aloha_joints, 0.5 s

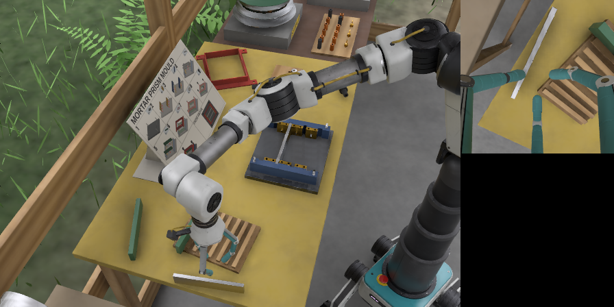R joints 71 33 -60 52 -114 95 -21, 683 -277 102, -1 1 -100, -82 -57 1, 42, tips 0 -27 199, 24 13 199, -24 14 199. Torso joints 449. Base. Camera 992 222 1166, -41 -53 -74, -76 65 -4
[1.239, 0.584, -1.043, 0.902, -1.992, 1.657, -0.375, 0.24, 0.000, -0.027, 0.199, 0.024, 0.013, 0.199, -0.024, 0.014, 0.199, 0.449, 0.000, 0.000, 0.000]

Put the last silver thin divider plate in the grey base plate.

[1.270, 0.523, -1.055, 0.794, -2.009, 1.626, -0.483, 0.24, 0.000, -0.027, 0.199, 0.024, 0.013, 0.199, -0.024, 0.014, 0.199, 0.449, 0.000, 0.000, 0.000]
